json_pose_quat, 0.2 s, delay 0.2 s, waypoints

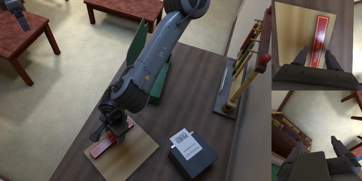R 598 -135 168, 0 0 -100, 0 -100 0, 94. L 505 487 41, 9 2 -100, 17 -99 0, 58. Base. Camera 590 760 760, -30 -46 -84, -84 55 0
{"right": {"position": [0.598, -0.135, 0.168], "rotation": [0.000, 1.000, 0.000, 0.000], "gripper": 0.094}, "left": {"position": [0.505, 0.487, 0.041], "rotation": [0.005, -0.995, -0.086, -0.045], "gripper": 0.058}, "base": [0.000, 0.000, 0.000]}

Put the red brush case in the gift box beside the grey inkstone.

{"left": {"position": [0.504, 0.487, 0.023], "rotation": [0.006, -0.995, -0.091, -0.045], "gripper": 0.030}}
